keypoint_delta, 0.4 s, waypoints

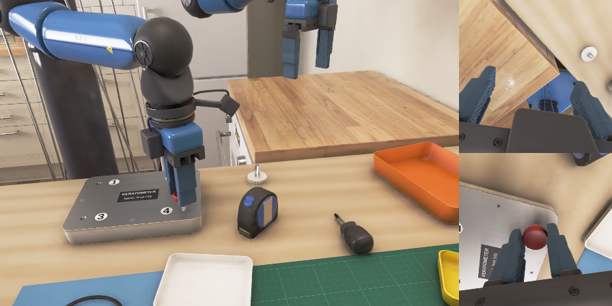R -88 303 447, 0 100 0, 52 0 -85, 29. L 148 166 669, 0 100 0, -74 0 -67, 94. Base. Camera 371, -2 47 88, 100 4 0

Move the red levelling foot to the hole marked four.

R500499500539501499462501500 L500500500 B500500500
